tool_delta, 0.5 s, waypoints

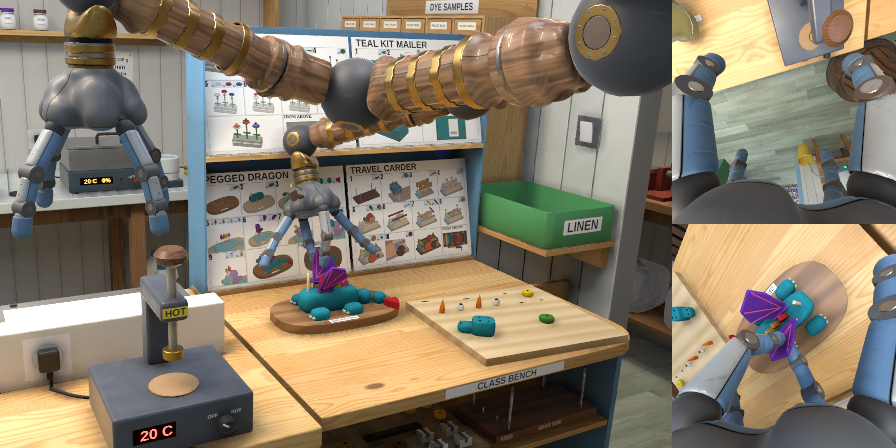R -16 505 1567, 21 90 -38, -42 43 80, 2, tips 0 -11 179, 137 0 165, 0 11 179, -138 0 164. L -300 233 910, 0 100 0, 54 0 84, 195, tips 0 110 179, 110 0 179, 0 -110 179, -110 0 179. Base. Camera 1490, 1 26 97, 100 -4 0

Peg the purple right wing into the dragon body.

R501502502500500500498t500502499i500500500m500497499r496500497 L500500500500500500500 B500500500
